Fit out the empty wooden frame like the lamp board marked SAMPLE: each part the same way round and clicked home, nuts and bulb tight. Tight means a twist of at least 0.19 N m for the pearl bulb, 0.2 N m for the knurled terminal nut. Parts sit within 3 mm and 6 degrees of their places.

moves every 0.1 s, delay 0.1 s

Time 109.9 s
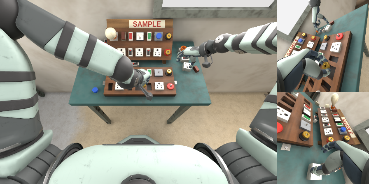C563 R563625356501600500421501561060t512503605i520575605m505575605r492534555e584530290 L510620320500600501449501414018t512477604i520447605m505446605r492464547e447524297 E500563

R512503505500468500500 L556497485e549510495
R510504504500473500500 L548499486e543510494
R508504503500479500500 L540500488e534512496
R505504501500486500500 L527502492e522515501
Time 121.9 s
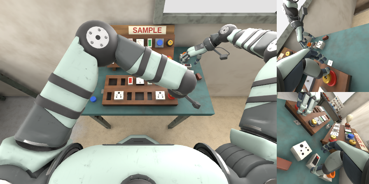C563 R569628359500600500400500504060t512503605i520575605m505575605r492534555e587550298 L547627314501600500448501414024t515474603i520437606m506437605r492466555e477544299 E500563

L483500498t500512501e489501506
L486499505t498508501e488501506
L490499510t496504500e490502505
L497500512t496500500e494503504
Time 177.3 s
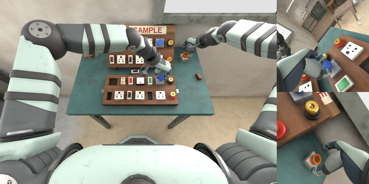C563 R569626377500600500482500598060t512503604i520576605m506575605r492533556e594546292 L529622333501600501400501501021t513479604i520444605m506446605r491464547e443550309 E500563

hold
hold
R499499499
L499501499499500500500
L499503499497500500500
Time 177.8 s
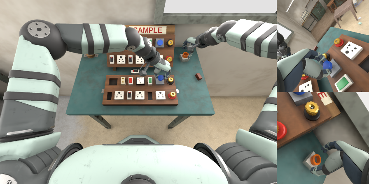C563 R569626377500600500482500598060t512503604i520576605m506575605r492533556e594546292 L528622333501600500400501501021t513479604i520444605m506446605r491464547e443550309 E500563

L499505500496500500500
L499506500
L499505499
hold
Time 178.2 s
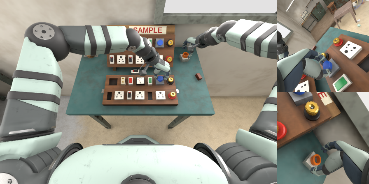C563 R569626377500600500482500598060t512503604i520576605m506575605r492533556e594546292 L528624333501600497400501501021t513479604i520444605m506446605r491464547e444552310 E500563

hold
L499500499
hold
L499501499
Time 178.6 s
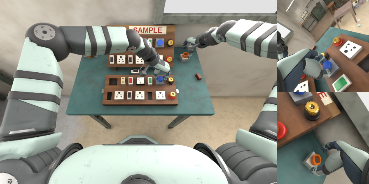C563 R569626377500600500482500598060t512503604i520576605m506575605r492533556e594546292 L528625333501600497400501501021t513479604i520444605m506446605r491464547e444552310 E500563

L498505498
L498508498500500501500
L497509499
L497508498t503478493i498513496m499509497
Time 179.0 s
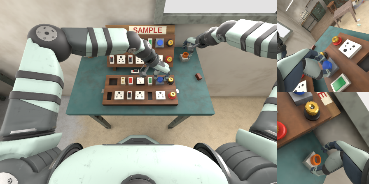C563 R569626377500600500482500598060t512503604i520576605m506575605r492533556e594546292 L528627333500600497400500501021t512478604i520444605m506446604r491464547e444553310 E500563

L497508498t504476492i498514496m499510497
L497508498499500501500t504473490i497516495m499511496
hold
Lm500510496
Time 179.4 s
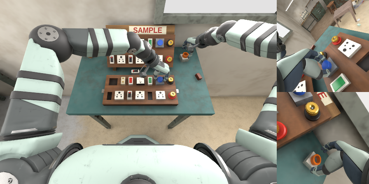C563 R569626377500600500482500598060t512503604i520576605m506575605r492533556e594546293 L528627334500600497400500502020t512478604i520445605m505446604r491464547e444553310 E500563

Lt505474490
hold
L496508498
L496509498e500509502
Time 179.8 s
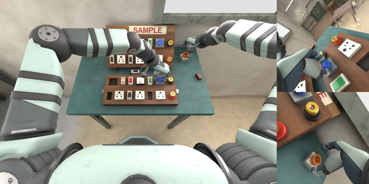C563 R569626377500600500482500598060t512503604i520576605m506575605r492533556e594546293 L528627334500600497400500501019t513477604i520444605m505446604r491464547e445553310 E500563

L496510498
L496510498
Lt503474490i498515495m500511496
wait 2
R499505500t500504500i500497500m500497500 L498504498t501485496i499508498m500506498
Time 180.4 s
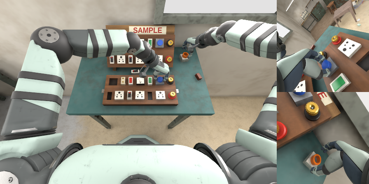C563 R569626377500600500482500598060t512503604i520576605m506575605r492533556e594546293 L528628334501600497400501502019t513477604i520444605m505446604r491464547e444555311 E500563

R499510500500500499500t500506500i500495500m500495500 L499500498t500499500i500501500m500501500
R500515499i500495500m500495500 L500500499t500501500i500499500m500499500
R499517498t500505500i500495500m500495500e500514505 L499500499
R499514498t500505500i500495500m500495500 Lt500500499i500499500m500499500
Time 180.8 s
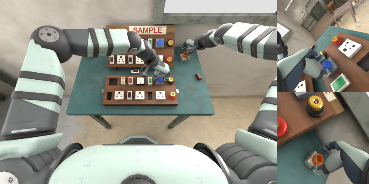C563 R569631377501600500482500598050t512508604i520571605m506571605r492533556e594549294 L528627334499600496400499501023t513480604i520443606m505445604r491464547e445554310 E500563

R499509499t500505500i500495500m500495500 L499499498m500499500
R500504499t500504500i500495500m500495500 Lt500504500i500496500m500495500
Rt500499500i500495500m500495500 Lt500506500i500494499m500492500r500501504
Rt501504500i500498500m500498500 Li500495500r501503505
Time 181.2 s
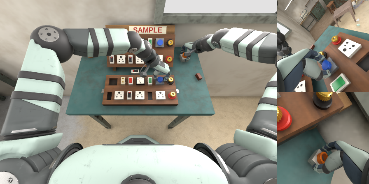C563 R569634377501600500482500598041t512512604i520566605m506566605r492533556e594551294 L528627333499600496400499501028t513482604i520440605m505442604r491464547e445554310 E500563

Rt501514498i499495499m500495499r500500498 Lt500503501m500496501r501502506
Rt502524495i499491498m499492497 Lr500501505
R499500499t502525494i499490498m499490497r500500497 Lt500499501r500500504
R499497499t502526494i499488498m499488497 L499498499t500501500i500499500m501498500
